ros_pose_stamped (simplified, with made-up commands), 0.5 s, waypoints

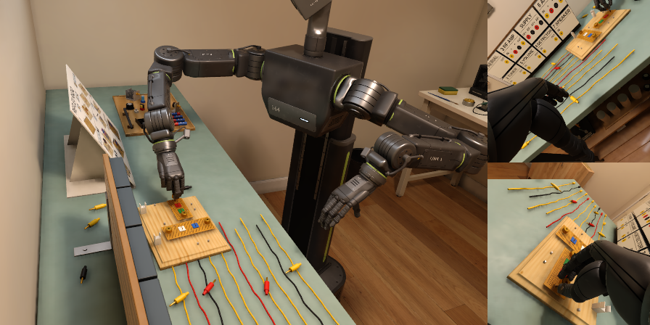R 552 -47 51, -1 0 -100, 33 94 0, 7, tips 11 29 104, 20 45 105, 5 51 105, -8 36 47, -18 35 42. L 378 362 116, 0 0 -100, -91 42 0, 81, tips 13 10 103, 18 -89 104, 3 -90 105, -11 -90 102, -24 -88 86. Base. Camera 1133 705 679, -66 -58 -48, -69 72 8
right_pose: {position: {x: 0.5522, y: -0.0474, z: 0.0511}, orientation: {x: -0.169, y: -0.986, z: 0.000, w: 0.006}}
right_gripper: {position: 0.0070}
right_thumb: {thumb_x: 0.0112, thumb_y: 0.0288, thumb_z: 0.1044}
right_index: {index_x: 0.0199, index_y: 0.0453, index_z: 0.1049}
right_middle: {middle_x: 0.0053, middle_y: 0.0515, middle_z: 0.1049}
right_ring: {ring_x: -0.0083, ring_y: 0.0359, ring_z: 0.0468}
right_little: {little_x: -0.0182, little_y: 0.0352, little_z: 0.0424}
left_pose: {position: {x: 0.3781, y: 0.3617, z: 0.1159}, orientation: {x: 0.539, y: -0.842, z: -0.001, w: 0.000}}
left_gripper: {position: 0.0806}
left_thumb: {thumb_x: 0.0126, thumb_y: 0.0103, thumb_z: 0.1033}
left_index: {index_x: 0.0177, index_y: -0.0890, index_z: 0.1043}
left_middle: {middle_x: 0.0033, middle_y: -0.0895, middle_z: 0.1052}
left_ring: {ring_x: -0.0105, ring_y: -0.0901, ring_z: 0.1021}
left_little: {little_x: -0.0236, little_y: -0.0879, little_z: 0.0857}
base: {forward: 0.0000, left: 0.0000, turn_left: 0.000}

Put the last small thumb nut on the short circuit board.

right_pose: {position: {x: 0.5506, y: -0.0502, z: 0.0493}, orientation: {x: -0.169, y: -0.986, z: 0.000, w: 0.006}}
right_gripper: {position: 0.0000}
right_thumb: {thumb_x: 0.0108, thumb_y: 0.0378, thumb_z: 0.1020}
right_index: {index_x: 0.0196, index_y: 0.0443, index_z: 0.1046}
right_middle: {middle_x: 0.0047, middle_y: 0.0429, middle_z: 0.1014}
right_ring: {ring_x: -0.0088, ring_y: 0.0347, ring_z: 0.0481}
right_little: {little_x: -0.0178, little_y: 0.0348, little_z: 0.0428}
left_pose: {position: {x: 0.3782, y: 0.3620, z: 0.1158}, orientation: {x: 0.541, y: -0.841, z: -0.003, w: 0.001}}
base: {forward: 0.0001, left: 0.0001, turn_left: 0.000}
